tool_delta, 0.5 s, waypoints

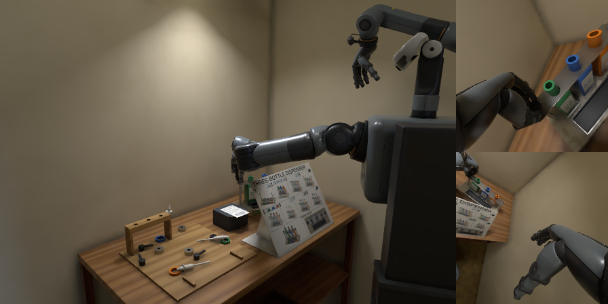R 539 12 1250, 36 92 -18, -11 23 97, 96, tips 17 -13 122, 29 106 123, 6 107 125, -18 107 121. L 57 483 1500, -1 100 0, 11 1 -99, 21, tips 17 -28 123, 25 -66 124, 6 -63 124, -13 -42 57. Base. Camera 653, 0 23 97, 100 1 0

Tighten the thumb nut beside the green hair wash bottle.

R499501500t500500500i500500500m500500500r500500500 L501499501499500496504t500501500i500498500m500498500r500500500 B500500500
